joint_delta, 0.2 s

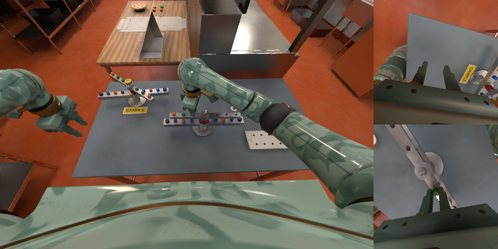R joints 57 10 -63 86 102 -137 45, 447 -40 147, 0 -7 -100, -94 34 -2, 15. L joints 19 72 -21 118 112 -115 -18, 350 396 187, 0 -2 -100, 100 1 0, 39. Torso joints 445. Base. Camera 102 -1 617, 51 -1 -86, -3 -100 0

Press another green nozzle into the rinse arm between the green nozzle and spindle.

R483497505489466519474485 L503498498498501498501500
